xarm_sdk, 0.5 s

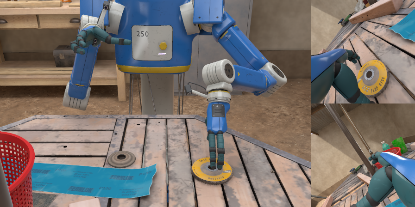R 529 -71 328, 57 80 -18, 82 -55 14, 96, tips 15 -37 106, 21 130 107, 4 130 108. L 589 205 47, 5 -2 -100, -100 -3 -5, 96, tips 15 26 115, 21 -120 115, 4 -120 117. Camera 1341 115 554, -90 -8 -43, -8 100 -1
right.set_servo_cartesian([529.3, -70.9, 328.4, 142.4, -76.8, 93.0])
right.set_gripper_position(850)
right.move_thumb(14.7, -36.6, 105.9)
right.move_index(21.2, 129.5, 107.1)
right.move_middle(3.9, 130.2, 108.0)
left.set_servo_cartesian([589.2, 204.7, 46.8, -177.2, -1.2, -88.3])
left.set_gripper_position(850)
left.move_thumb(15.2, 25.9, 115.2)
left.move_index(21.2, -120.2, 115.0)
left.move_middle(4.0, -120.1, 116.7)

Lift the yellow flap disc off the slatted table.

right.set_servo_cartesian([529.3, -71.0, 328.4, 142.1, -76.9, 93.4])
right.move_thumb(14.9, -36.5, 106.3)
right.move_index(21.1, 129.9, 107.2)
right.move_middle(3.9, 130.4, 107.8)
left.set_servo_cartesian([614.6, 202.5, 42.7, -178.3, 1.6, -88.9])
left.move_thumb(15.1, 26.1, 115.1)
left.move_middle(4.0, -120.5, 116.7)
